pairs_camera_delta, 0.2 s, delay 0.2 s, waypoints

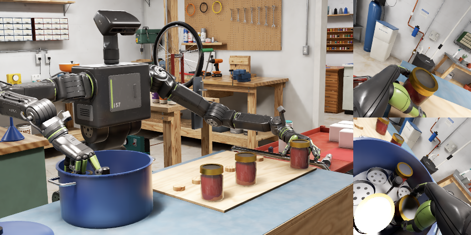R -264 179 1283, 3 99 17, 96 2 -29, 65, tips 15 6 125, 24 86 126, 6 86 125, -10 43 56, -22 42 50. L 460 140 1711, -30 59 -75, -94 -4 34, 96, tips 15 11 123, 24 -103 125, 7 -104 126, -10 -40 66, -22 -39 60. Base. Camera 1383, -3 -98 -17

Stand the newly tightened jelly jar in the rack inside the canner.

R: position x=-1 y=+0 z=+0 rotation rx=+0.1 ry=-0.5 rz=-0.1 grip=+10 thumb thumb_x=+0 thumb_y=-5 thumb_z=+0 index index_x=+0 index_y=+6 index_z=+0 middle middle_x=+0 middle_y=+6 middle_z=+0 ring ring_x=+0 ring_y=-1 ring_z=+0 little little_x=+1 little_y=-1 little_z=+0 | L: position x=+0 y=-1 z=+0 rotation rx=+0.1 ry=+0.1 rz=-0.2 thumb thumb_x=+0 thumb_y=+0 thumb_z=+0 index index_x=+0 index_y=-1 index_z=+0 middle middle_x=+0 middle_y=+0 middle_z=+0 ring ring_x=+0 ring_y=+0 ring_z=-1 little little_x=+0 little_y=+0 little_z=+0 | base forward=+0 left=+0 turn_left=+0.0
